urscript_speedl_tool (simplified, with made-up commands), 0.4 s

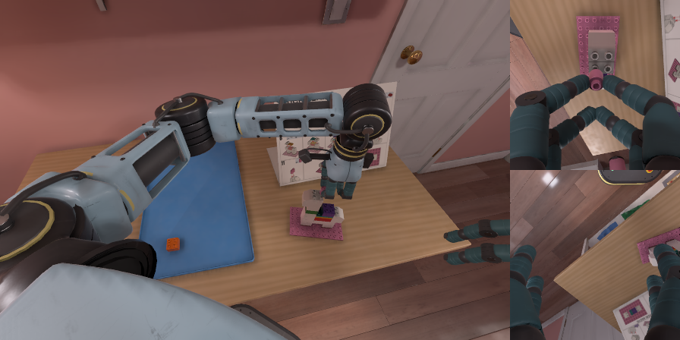R 355 324 77, 0 100 0, -88 0 48, 112, tips 19 -66 131, 19 66 131, -19 66 131, -19 -66 131. L 184 433 282, 5 100 0, 12 -1 99, 10, tips 19 14 130, 19 -12 130, -19 -5 128, -19 7 129. Base. Camera 644, 0 79 62, 100 0 0

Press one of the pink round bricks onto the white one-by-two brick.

right: speedl(in_tool([0.000, 0.000, 0.000, 0.00, 0.00, 0.00]), a=5)
right: rq_move(0)
right: set_thumb([0.000, 0.000, 0.000])
right: set_index([0.000, 0.000, 0.000])
right: set_middle([0.000, 0.000, 0.000])
right: set_ring([0.000, 0.000, 0.000])
left: speedl(in_tool([0.004, 0.000, 0.008, 0.01, -0.03, 0.00]), a=5)
left: rq_move(255)
left: set_thumb([0.000, 0.000, 0.000])
left: set_index([0.000, 0.000, 0.000])
left: set_middle([0.000, 0.000, 0.000])
left: set_ring([0.000, 0.000, 0.000])
set_base([0.000, 0.000, 0.000])
